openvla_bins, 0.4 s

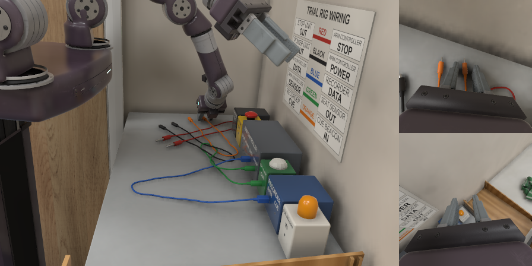R 130 -123 569, 66 73 -17, -52 29 -80, 34. L 21 -63 1374, -21 38 90, 97 -3 24, 34. Base. Camera 483, 6 -92 -38

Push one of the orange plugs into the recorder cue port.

128 128 128 128 128 128 92 128 128 128 128 128 128 0 128 128 128
